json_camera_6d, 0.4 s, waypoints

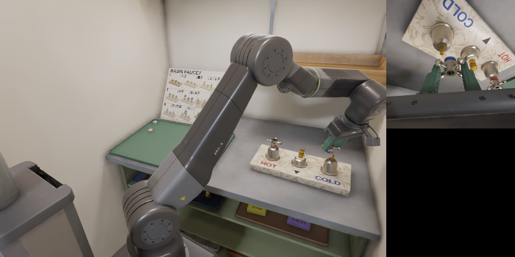R 474 60 830, -5 63 78, -97 16 -19, 35. Camera 609, -6 -88 -47
{"arm": {"position": [0.474, 0.060, 0.830], "rotation": [0.248, 0.763, -0.598, -0.967, 0.161, -0.195], "gripper": 0.035}}

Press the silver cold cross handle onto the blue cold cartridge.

{"arm": {"position": [0.493, 0.065, 0.830], "rotation": [0.247, 0.762, -0.598, -0.968, 0.164, -0.191], "gripper": 0.020}}
